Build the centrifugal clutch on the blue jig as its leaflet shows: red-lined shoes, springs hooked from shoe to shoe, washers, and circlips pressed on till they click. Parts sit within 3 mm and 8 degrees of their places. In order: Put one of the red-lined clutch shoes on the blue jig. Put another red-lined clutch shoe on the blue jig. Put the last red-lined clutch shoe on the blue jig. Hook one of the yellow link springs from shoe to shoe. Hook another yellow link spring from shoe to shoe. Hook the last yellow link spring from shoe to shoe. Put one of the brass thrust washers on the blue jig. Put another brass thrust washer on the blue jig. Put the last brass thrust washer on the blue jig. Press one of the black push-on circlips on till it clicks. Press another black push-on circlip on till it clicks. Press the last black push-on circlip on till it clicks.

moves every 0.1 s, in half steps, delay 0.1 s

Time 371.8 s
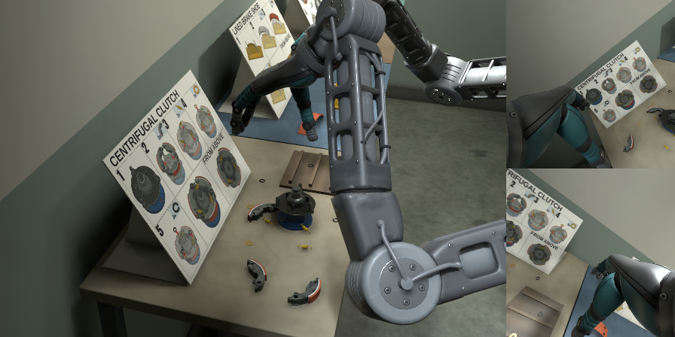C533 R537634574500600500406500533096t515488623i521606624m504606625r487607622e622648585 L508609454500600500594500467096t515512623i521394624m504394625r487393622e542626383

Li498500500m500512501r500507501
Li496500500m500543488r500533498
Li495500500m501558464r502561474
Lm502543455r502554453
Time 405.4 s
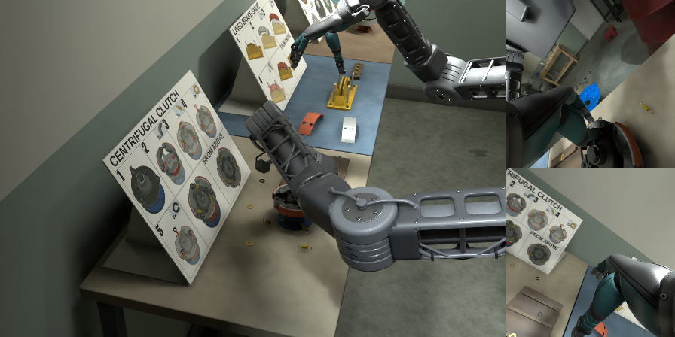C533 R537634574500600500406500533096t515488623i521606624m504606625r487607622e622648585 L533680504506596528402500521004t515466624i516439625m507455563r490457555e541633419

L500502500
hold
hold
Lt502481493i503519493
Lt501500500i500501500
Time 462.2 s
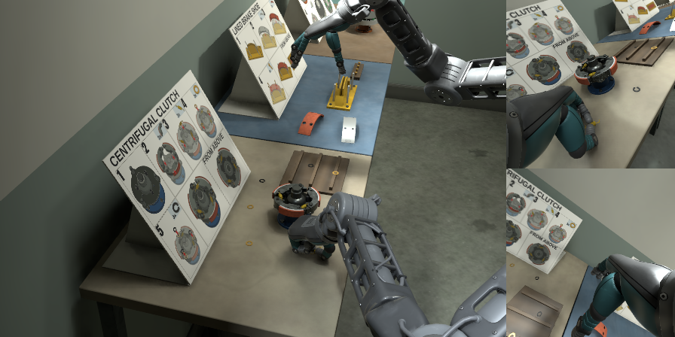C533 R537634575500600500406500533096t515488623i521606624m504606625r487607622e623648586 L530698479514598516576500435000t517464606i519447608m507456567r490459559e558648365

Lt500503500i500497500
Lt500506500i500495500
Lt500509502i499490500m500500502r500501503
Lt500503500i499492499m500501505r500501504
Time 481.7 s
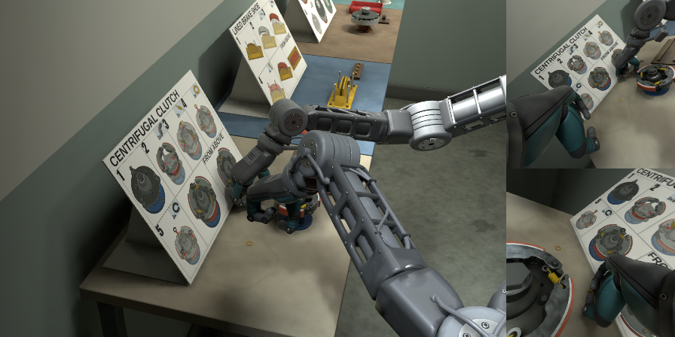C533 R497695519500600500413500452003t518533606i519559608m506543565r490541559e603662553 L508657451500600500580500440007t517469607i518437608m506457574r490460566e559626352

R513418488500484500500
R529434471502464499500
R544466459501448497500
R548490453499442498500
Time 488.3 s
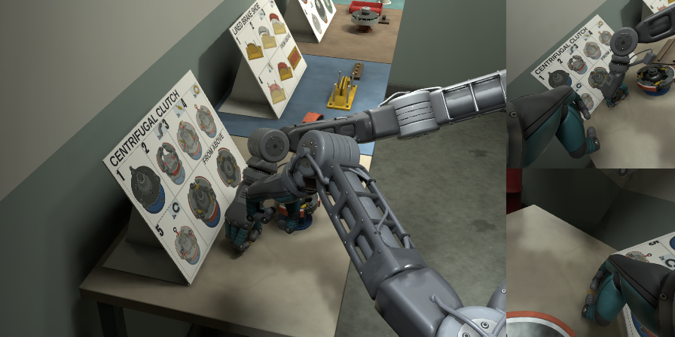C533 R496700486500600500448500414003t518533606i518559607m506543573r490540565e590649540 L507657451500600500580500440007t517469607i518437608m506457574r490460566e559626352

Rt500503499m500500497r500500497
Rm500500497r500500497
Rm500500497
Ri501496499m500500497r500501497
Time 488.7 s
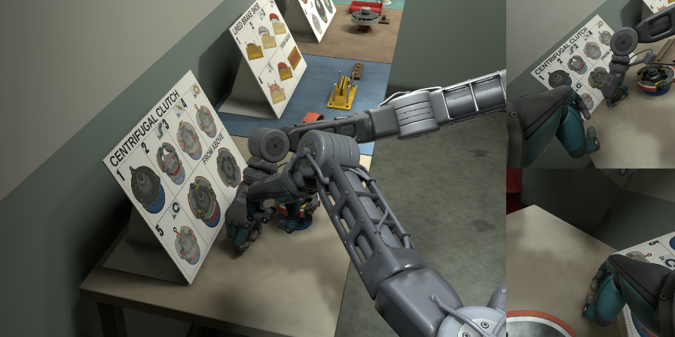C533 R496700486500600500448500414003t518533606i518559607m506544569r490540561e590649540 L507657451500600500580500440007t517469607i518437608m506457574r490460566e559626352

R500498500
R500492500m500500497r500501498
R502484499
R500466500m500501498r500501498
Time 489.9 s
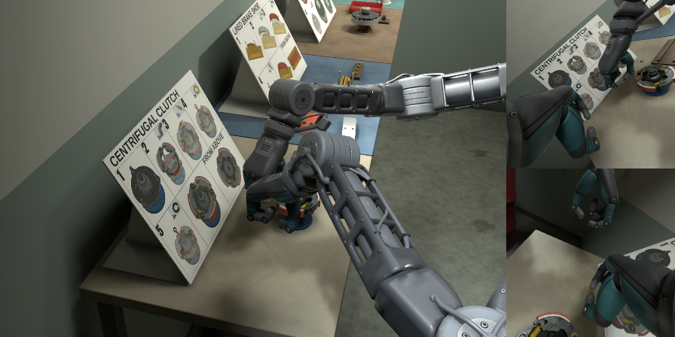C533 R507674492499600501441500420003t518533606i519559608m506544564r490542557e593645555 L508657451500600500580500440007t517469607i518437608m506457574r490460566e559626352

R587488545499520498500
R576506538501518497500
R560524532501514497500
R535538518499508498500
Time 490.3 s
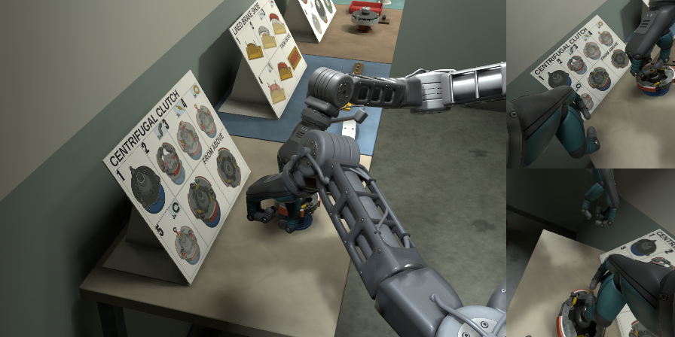C533 R524673501500600501430500428003t518533606i519559608m506544564r490542557e606650571 L508657451500600500580500440007t517469607i518437608m506457574r490460566e559626352

R514542507
R503528501
hold
hold
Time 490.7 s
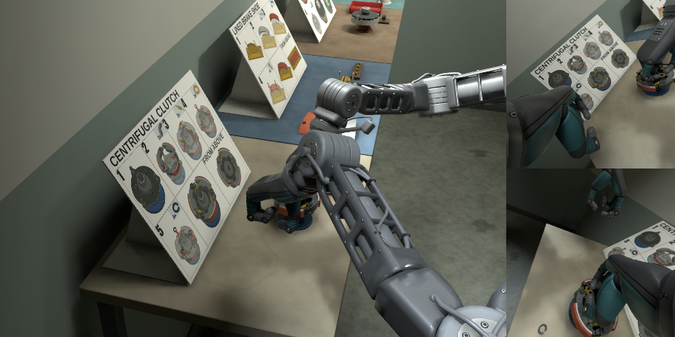C533 R528679502500600500429500430003t518533606i519559608m506544564r490542557e612653574 L508657451500600500580500440007t517469607i518437608m506457574r490460566e559626352

R503510492
R507516484
R508518484
R506514489
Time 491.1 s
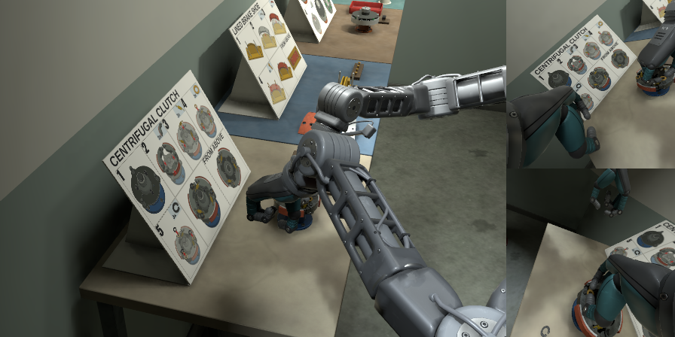C533 R528681501501600500429501430003t518533606i519559608m506544564r490542557e612654573 L508657451500600500580500440007t517469607i518437608m506457574r490460566e559626352

R504512494
R501508497
R499506498t501504498i501495498
R500502500i500496498
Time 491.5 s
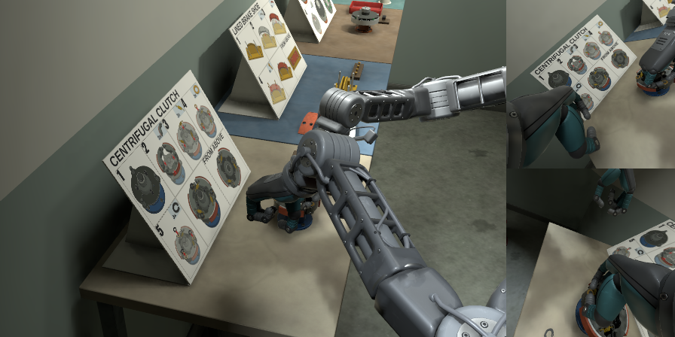C533 R529683499500600500429500430003t518533606i519558608m506544564r490542557e613655573 L508657451500600500580500440007t517469607i518437608m506457574r490460566e559626352

Rt501502499i500497499m500500501r500500502
Rt500502499m500500502
Ri500498499
Rt500501500i500499500m500500499r500500499
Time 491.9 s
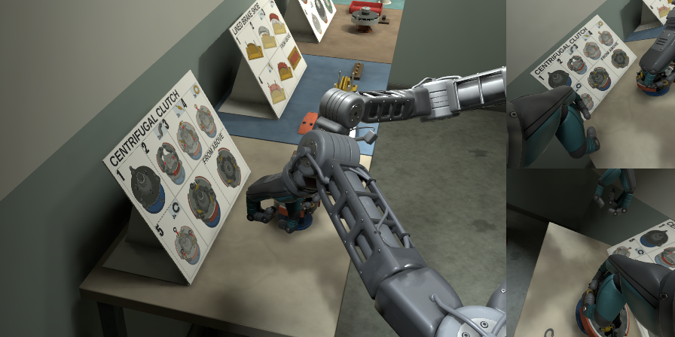C533 R529684499500600500429500430003t518533606i518558608m506544566r490542558e613656573 L508657451500600500580500440007t517469607i518437608m506457574r490460566e559626352

Rt500499500i500501500
Rt500496502i500503500
Rt500494501i500506499r500500499
Ri499506500m500499504r500499503
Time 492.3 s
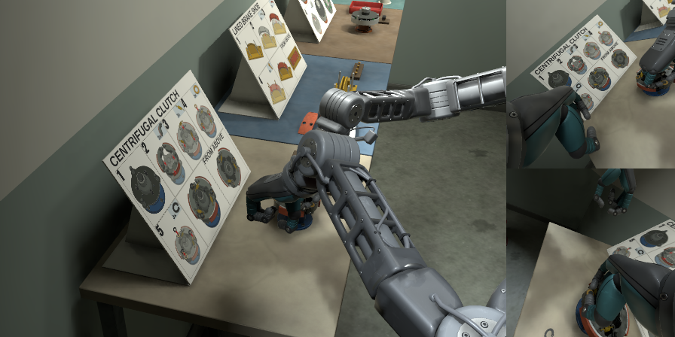C533 R529683499500600500429500430006t518532607i518560608m506544564r490542557e613656573 L508657451500600500580500440007t517469607i518437608m506457574r490460566e559626352

Rt499496500i499504500m500499507r500499505
Rt499498499m500499507r500498506
R500500500m500500505r500499505
R500488500t500501500m500500503r500499504
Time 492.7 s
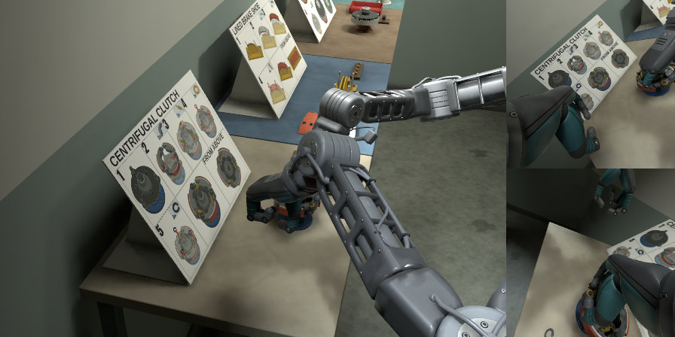C533 R529683500500600500429501430012t517527607i517565608m506543571r490540563e613655573 L508657451500600500580500440007t517469607i518437608m506457574r490460566e559626352

R500474500t500501500i500499500m500500502
R500456500t500502499i501497499r500500501
R501448502t500504498i501495498m500500497r500500497
R505456517500494500500t500501500i500500499m500501501r500501500
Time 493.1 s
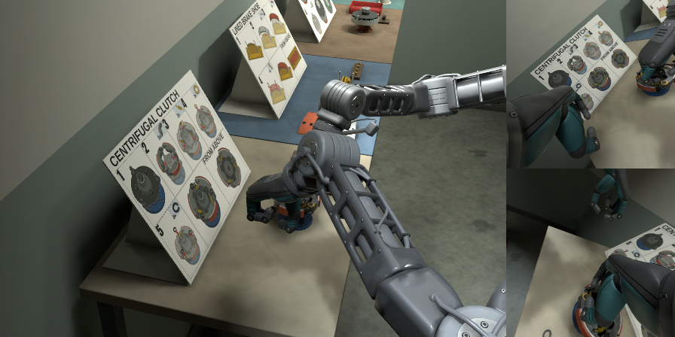C533 R529677500500600500429500430010t517528606i518564608m506543574r490540566e612654573 L508657451500600500580500440007t517469607i518437608m506457574r490460566e559626352

R511476537500490500500i499502501r500500501
R521496563500484500500
R528510579500478500500
R529518594500472500500
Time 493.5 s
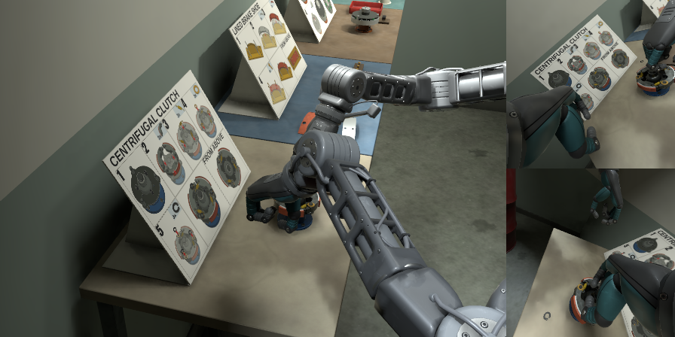C533 R532673509500600500435500424010t517529606i517565608m506544574r490540566e614651577 L508657451500600500580500440007t517469607i518437608m506457574r490460566e559626352

R532522599500472500500
R533522603500472500500
R533522603500470500500
R532520601500470500500
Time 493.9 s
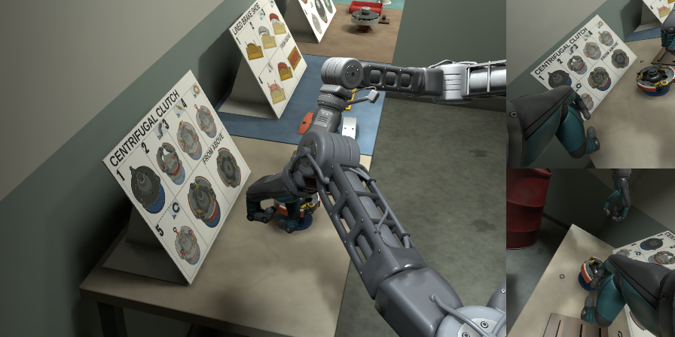C533 R539677529500600500452500412010t517529606i517565608m506544574r490540566e626650586 L508657451500600500580500440007t517469607i518437608m506457574r490460566e559626352

R529520594500472500500e537484526
R525524583502478499500
R520530565502482499500
R513536538500488500500
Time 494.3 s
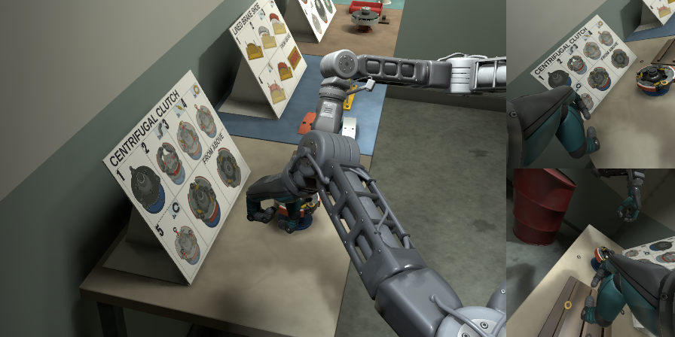C533 R544682548499600500468500405010t517529606i517565608m506544574r490540566e634648592 L508657451500600500580500440007t517469607i518437608m506457574r490460566e559626352

R507538517
R502526504
hold
hold
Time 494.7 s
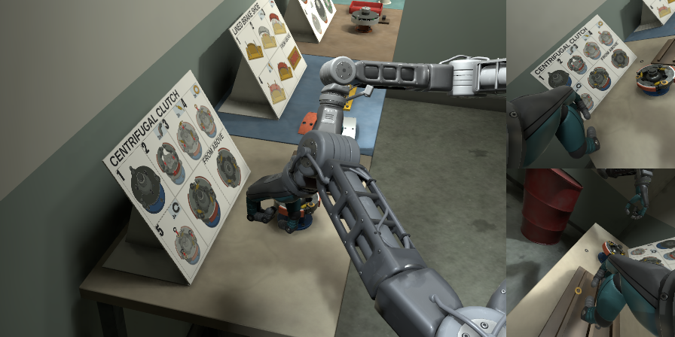C533 R546688551499600500472500404010t517529606i517565608m506544574r490540566e637649592 L508657451500600500580500440007t517469607i518437608m506457574r490460566e559626352

hold
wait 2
R499500498
hold
hold
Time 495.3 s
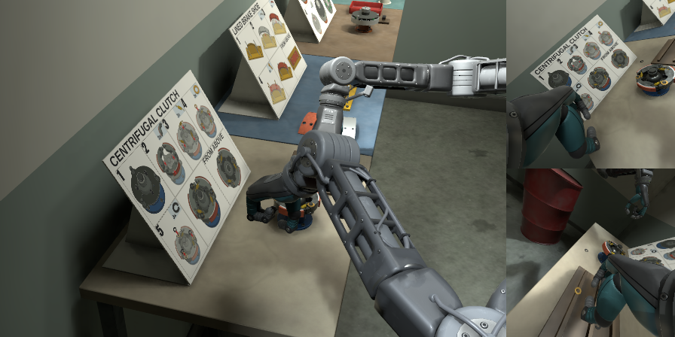C533 R546688551499600500472500404010t517529606i517565608m506544574r490540566e636649592 L508657451500600500580500440007t517469607i518437608m506457574r490460566e559626352

hold
R510510492499500498500
R517520484
R519528484
R514526488
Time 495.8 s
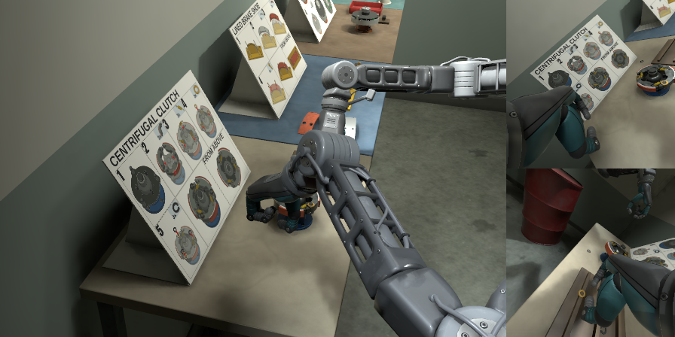C533 R548691549500600500472500404010t517529606i517565608m506544574r490540566e638650592 L508657451500600500580500440007t517469607i518437608m506457574r490460566e559626352

R507522495502500499500
R502516499
R500512500
R500510500
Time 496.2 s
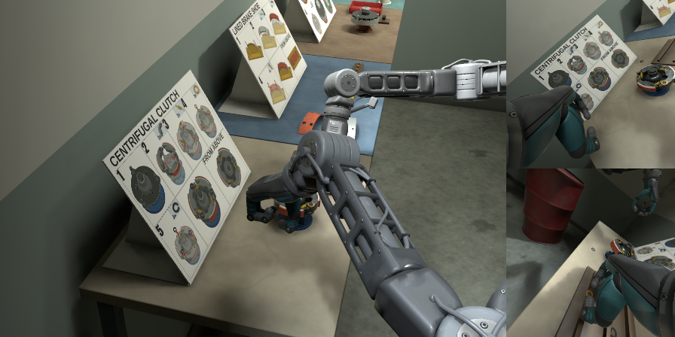C533 R549695548500600501472501404010t517529606i517565608m506544574r490540566e639651591 L508657451500600500580500440007t517469607i518437608m506457574r490460566e559626352

hold
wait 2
R503504503
R506502504t500505500i500496500
hold
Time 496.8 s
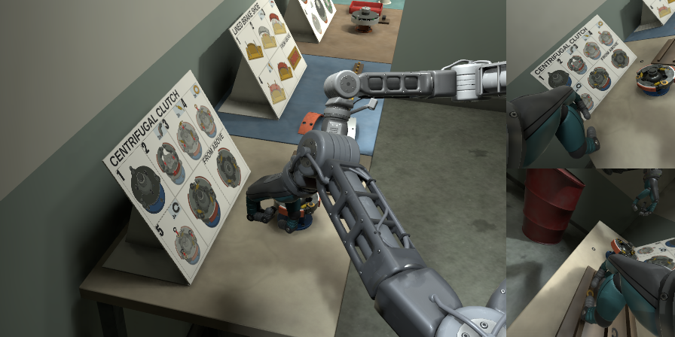C533 R549695548500600500472500404010t517529606i518565607m506544574r490540566e639651591 L508657451500600500580500440007t517469607i518437608m506457574r490460566e559626352

Ri500495500
Ri500496500
Rt500501500i500496500
Rt500498500i500499500
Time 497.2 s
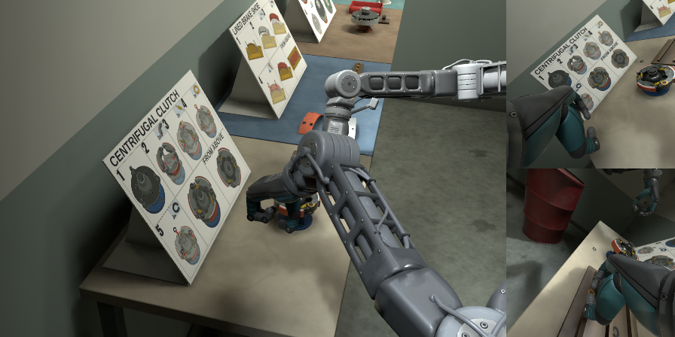C533 R550695548500600500472500404003t517534606i518560607m507544574r490540566e640651592 L508657451500600500580500440007t517469607i518437608m506457574r490460566e559626352

Rt500501499i500498499m500500498r500501498
Rt500502498m500500497r500500497
Rt501503499i501496499m500500497
Rm500500497r500500497
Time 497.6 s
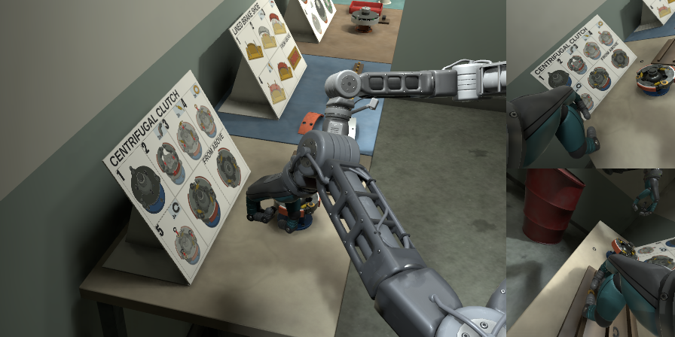C533 R550696548500600500472500404004t517533606i518559607m507544573r490541564e640651592 L508657451500600500580500440007t517469607i518437608m506457574r490460566e559626352

Rt500503499m500500497r500500497
Rm500500497
Rm500500497r500501497
R500498500
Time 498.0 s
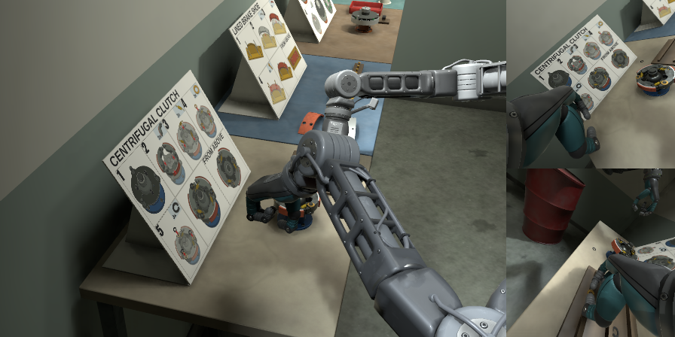C533 R550695548500600500472500404003t518533606i519559608m507544569r490540561e640651592 L507657451500600500580500440007t517469607i518437608m506457574r490460566e559626352

R500492500m500500497r500501498
R499484498
R496470495500504500500r500501499
R489462489500510500500t500502499i500497499
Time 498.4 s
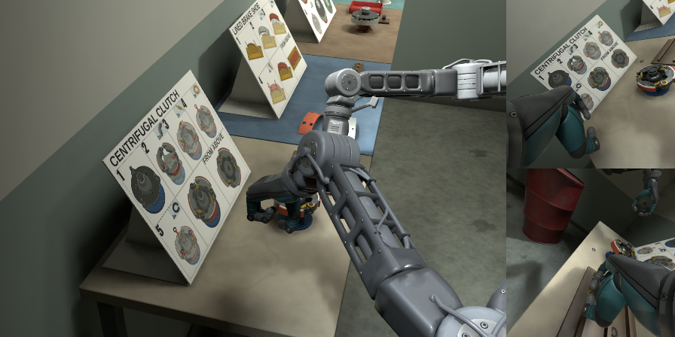C533 R550694548500600501472501404003t518533606i519559608m507544566r490541558e640651592 L508657451500600500580500440007t517469607i518437608m506457574r490460566e559626352

R472460473500522500500i500498499m500500501r500500501
R456464455498536501500m500500502
R442462437498548501500r500499502 L500500500
R435460431500554500500
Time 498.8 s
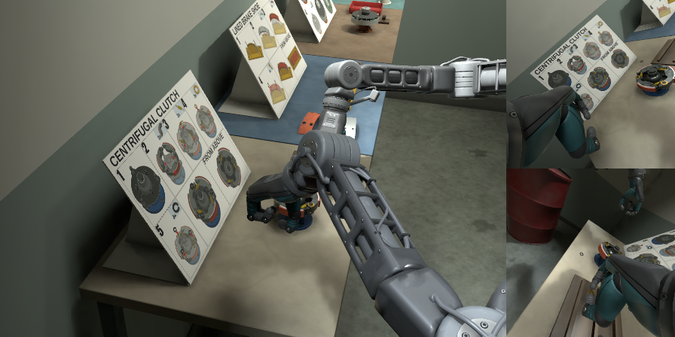C533 R544686543500600500458500409003t518533607i518559608m507544566r490542559e636650591 L508657451500600500580500440007t517469607i518437608m506457574r490460566e559626352

R430456429500556500500
R432458433501556502500
R440466438499552503500t500503498i501496498
R451478449499544503500
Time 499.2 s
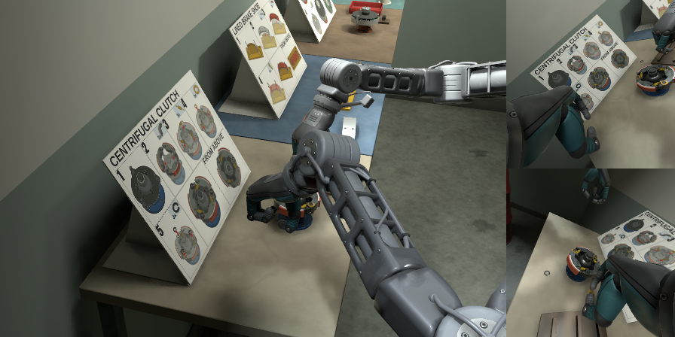C533 R531678529501600500426501432003t518533607i518559608m507544567r490541560e625650586 L508657451500600500580500440007t517469607i518437608m506457574r490460566e559626353

R469506467500528500500t500504498i501495498m500500499r500501499
R484528483500514500500t500503499i500496498
R496528495
Rt500502499
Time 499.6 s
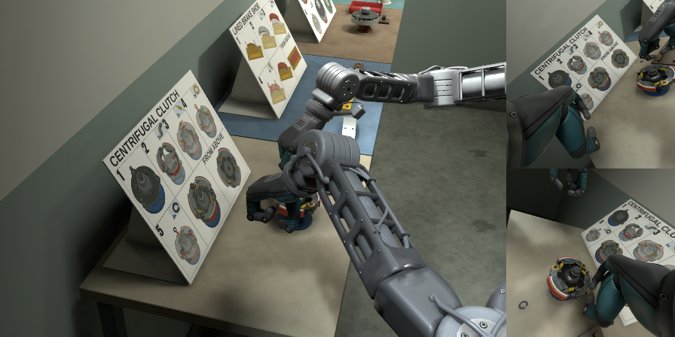C533 R523678521500600500413500450003t518533606i519559608m507544566r490542559e618652580 L508657451500600500580500440007t517469607i518437608m506457574r490460566e559626353

Rm500500501r500499501
hold
hold
hold
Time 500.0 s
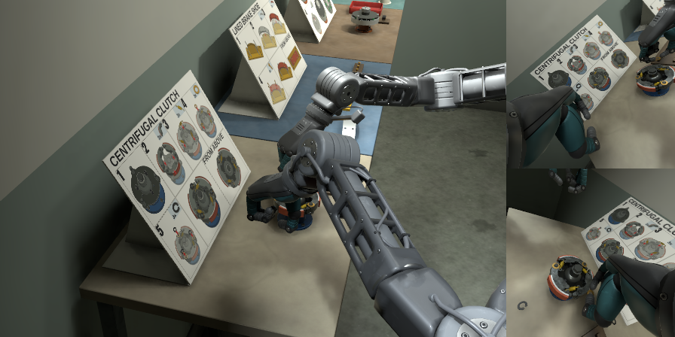C533 R523679521500600500413500451003t518533607i518558608m507544567r490541560e618653580 L508657451500600500580500440007t517469607i518437608m506457574r490460566e559626352

R504508490
R505514481
R506518478
R505514485
R503512492
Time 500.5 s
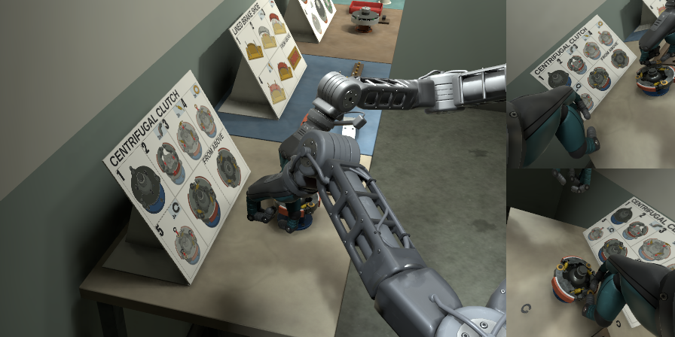C533 R524681518500600500413500450003t518533607i518558608m507544567r490541560e618654579 L508657451500600500580500440007t517469607i518437608m506457574r490460566e559626352

R501508497
R500506500
hold
hold
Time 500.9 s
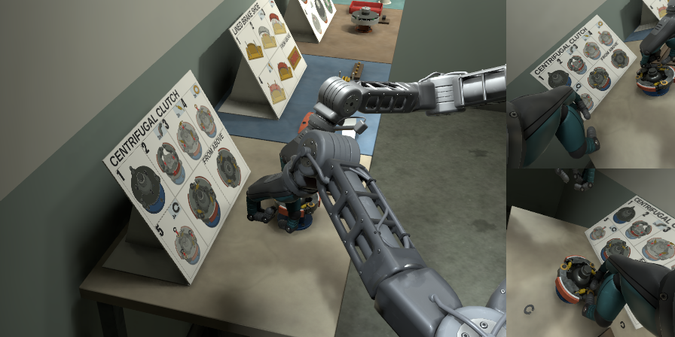C533 R525683517500600500413500450003t518533607i518558608m507544567r490541560e619655579 L508657451500600500580500440007t517469607i518437608m506457574r490460566e559626352

hold
Rt500501499i500498499
Rt501500500i500499500
Rt500498500i500502500
Rt500495501i500505500
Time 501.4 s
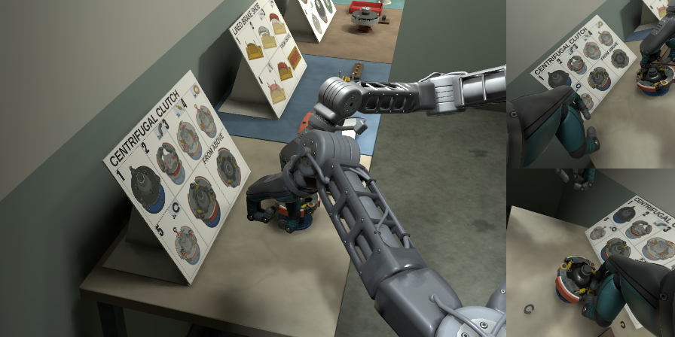C533 R525683517500600500413500450003t518533607i518558608m507544567r490541560e619655579 L508657451500600500580500440007t517469607i518437608m506457574r490460566e559626352

Rt499495500i499507500m500500502r500500502
Rt499497500m500500504r500499504
Rt500500499m500500505r500499504
Rm500500504r500499504
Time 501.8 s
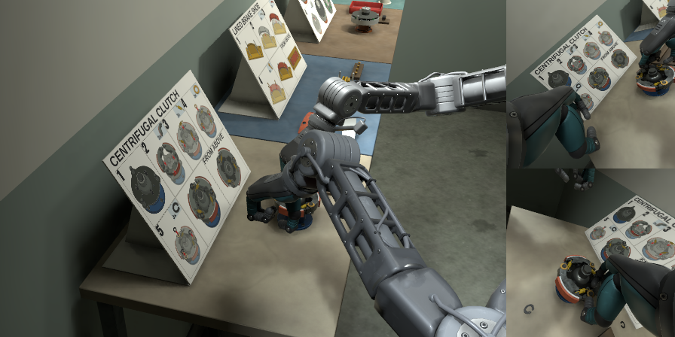C533 R525683517500600500413500450012t517528607i517565608m507544570r490540563e619655579 L508657451500600500580500440007t517469607i518437608m506457574r490460566e559626352

R500492500m500500503
R502480499
R500462500t500501500i500499500
R498446501
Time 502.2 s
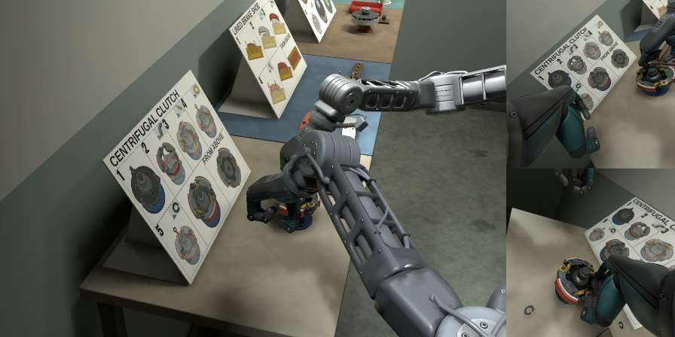C533 R525681517500600499413500450011t518529606i517566608m507544573r490540566e618654579 L508657451500600500580500440007t517469607i518437608m506457574r490460566e559626352

R491452510500496500500
R481480527500488500500
R466512548500478500500
R453536564500470500500
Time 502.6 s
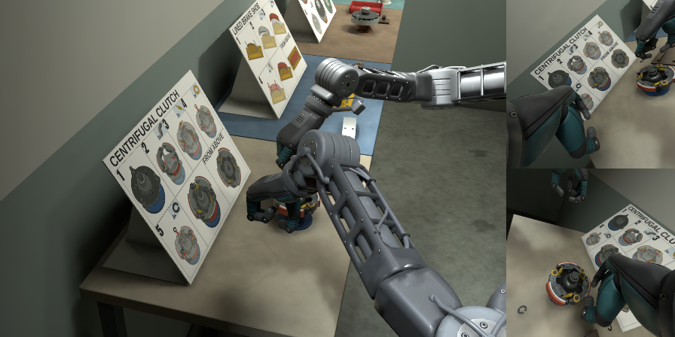C533 R522674521500600500416500446010t518529606i517565608m507544574r490540566e616651580 L508657451500600500580500440007t517469607i518437608m506457574r490460566e559626352

R442548575500466500500
R438552581501464502500
R440550580501464502500
R443548577501464502500
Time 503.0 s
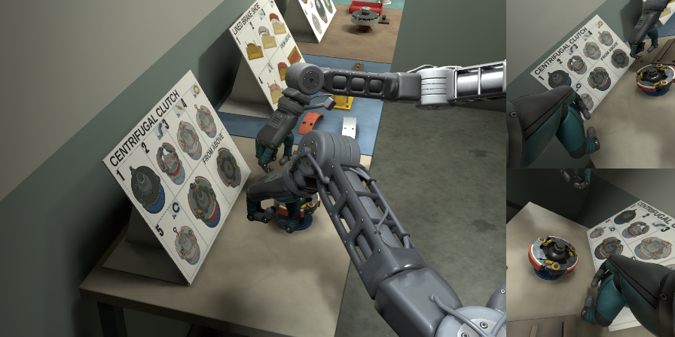C533 R510684537500600500432500427010t518529606i517565608m507544574r490540566e612649577 L508657451500600500580500440007t517469607i518437608m506457574r490460566e559626352

R451540565501470502500
R464532549503478501500
R480520530503486501500
hold
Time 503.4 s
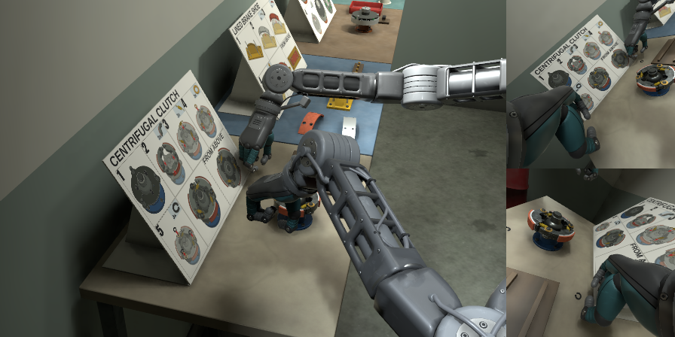C533 R501691548500600500447500415010t518529606i517565608m507544574r490540566e601645568 L508657451500600500580500440007t517469607i518437608m506457574r490460566e559626353

hold
R501502502
hold
hold
